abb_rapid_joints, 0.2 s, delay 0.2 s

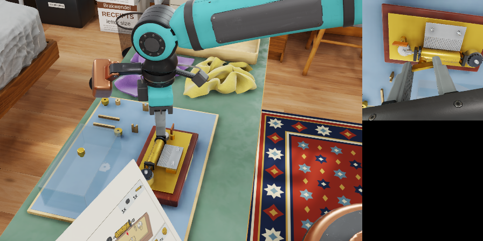R joints -10 6 102 0 72 -18, 693 108 117, 0 -1 -100, -47 88 -1, 31. Camera 429 680 662, 27 -71 -65, -93 -37 2
MoveAbsJ [-9.9,5.6,102.5,-0.5,71.7,-17.7], vmax, fine, tool0;
g_MoveTo 30.9;

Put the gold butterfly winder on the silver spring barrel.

MoveAbsJ [-18.0,6.9,101.9,0.2,70.9,-20.7], vmax, fine, tool0;
g_MoveTo 21.0;
